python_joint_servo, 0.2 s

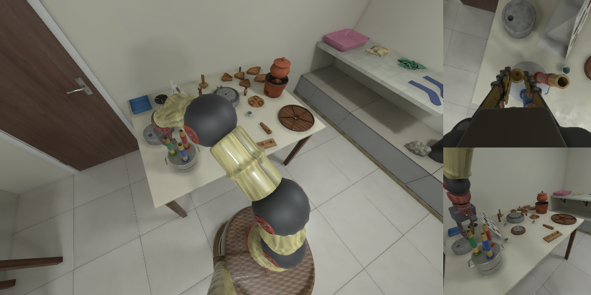R joints -38 23 31 78 -1 26 1, 608 447 1073, 30 22 -93, 61 -79 1, 30. Torso joints 348. Camera 43 186 1826, 53 -6 -84, -11 -99 0
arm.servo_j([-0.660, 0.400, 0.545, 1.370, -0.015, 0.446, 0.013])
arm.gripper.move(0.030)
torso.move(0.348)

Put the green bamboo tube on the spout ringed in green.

arm.servo_j([-0.660, 0.417, 0.556, 1.369, -0.014, 0.427, 0.013])
arm.gripper.move(0.000)
